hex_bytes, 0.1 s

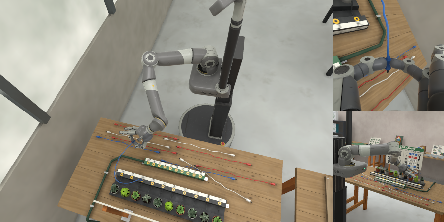R -356 1352 551, -75 64 -18, -57 -47 67, 5, tips 0 -16 158, 30 103 173, 0 13 161, -30 100 175. Base. Camera 1547, -8 86 50, 100 9 0

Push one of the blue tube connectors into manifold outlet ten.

83572D7D180690B8BBFFF800800800800800800800800800800800800800800800
